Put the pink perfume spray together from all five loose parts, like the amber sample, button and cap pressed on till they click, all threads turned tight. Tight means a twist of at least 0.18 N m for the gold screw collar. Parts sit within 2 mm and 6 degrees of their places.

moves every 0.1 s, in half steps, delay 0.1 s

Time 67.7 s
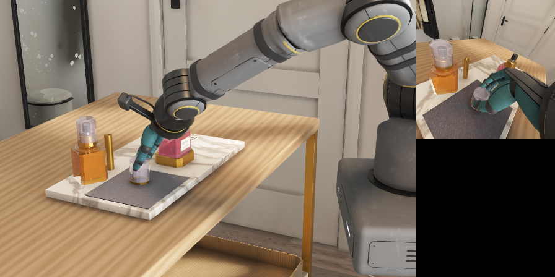C519 R467603517451587507515500599028t513519604i520559605m505559605e551526458

hold
hold
hold
R499484502
R501464503500504500500
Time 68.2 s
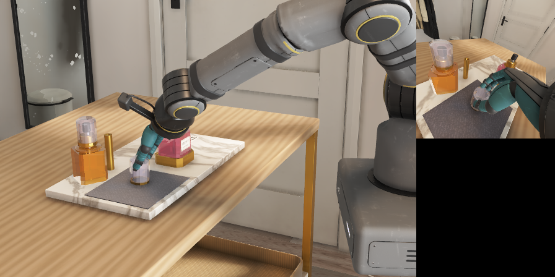C519 R467603517451587507515500599028t513518604i520559605m506559605e551526458

R503430507500508500500
R508406514500514500500
R514388530500518500500
R524384548500520500500
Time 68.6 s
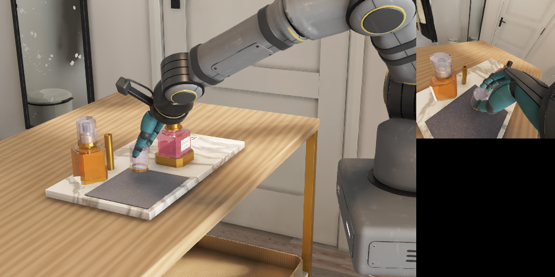C519 R468592518451587510519500598028t513518604i520559605m506559605e555521461

R537392570500522500500
R548406586500522500500
R553430597500522500500
R553452599500520500500
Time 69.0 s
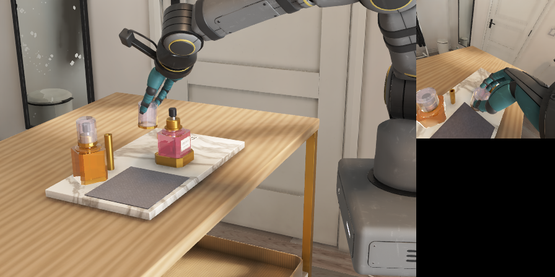C519 R473576529452587515530500595028t513518604i520559605m506559605e559515466

R546476588500516500500
R536494567500512500500
R521502542
hold
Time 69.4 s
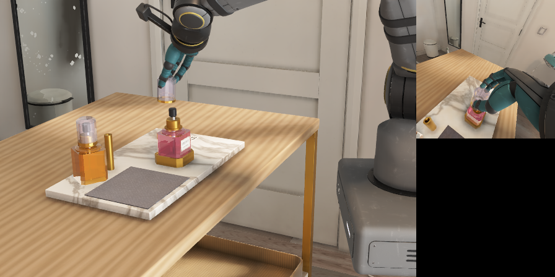C519 R480572542454587519538501592028t513518604i520559605m506559605e559513470

R504500509
hold
hold
hold
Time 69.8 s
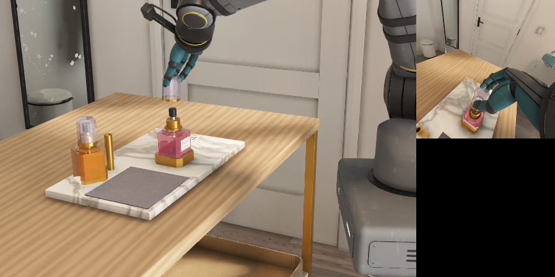C519 R481572544454587519539500592028t513518604i520559605m506559605e559513470

R499510502499500494500
R499522502498500492500
R499532502496500491500
R499538502
R499538502498500496500
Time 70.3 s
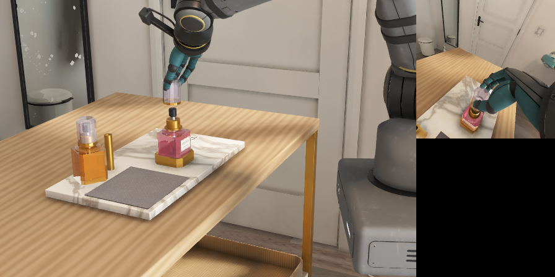C519 R481574544457588519539500592028t513518604i520559605m506559605e558513470

R499538502499500497500t503526491
R499536502
R501530503
R500526500
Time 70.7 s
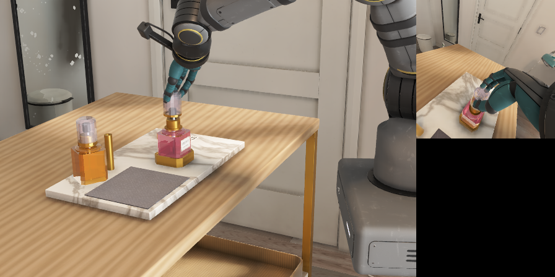C519 R481580544459589518539500592028t514518604i520559605m506559605e555515470

R502522501
R500522500
R499520502
R499518502
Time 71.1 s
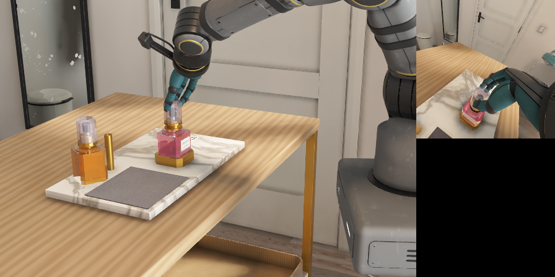C519 R481584544459589518539500592028t514519604i520559605m506559605e553517469

R499514502
R501514503
R499514502
hold
